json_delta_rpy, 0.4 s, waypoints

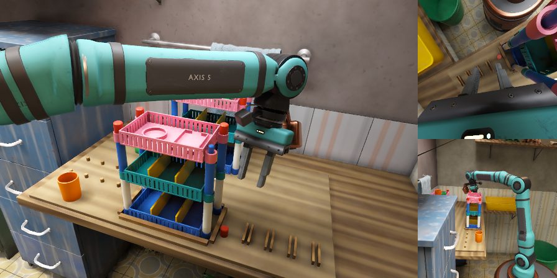R 580 -341 203, -31 1 -95, 3 100 0, 36. Camera 111 -514 563, 75 46 -48, 55 -84 5

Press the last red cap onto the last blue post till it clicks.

{"arm": {"position": {"x": -3.5, "y": 4.8, "z": -55.0}, "rotation": {"roll": 0.5, "pitch": 2.3, "yaw": -30.5}}}
